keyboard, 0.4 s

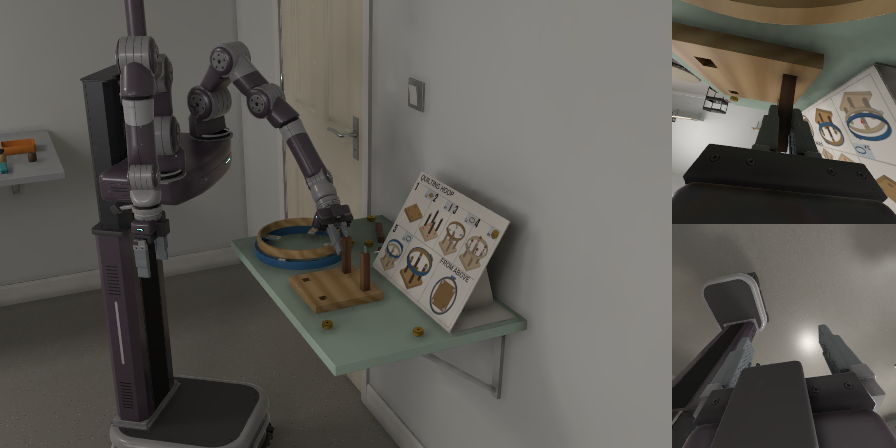R -450 821 1811, 1 100 0, -21 0 -98, 94. L 16 885 2040, 31 64 -71, 92 0 40, 19. Base. Camera 972, 0 37 93, 100 1 0

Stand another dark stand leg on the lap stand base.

L> a1 f4 x19
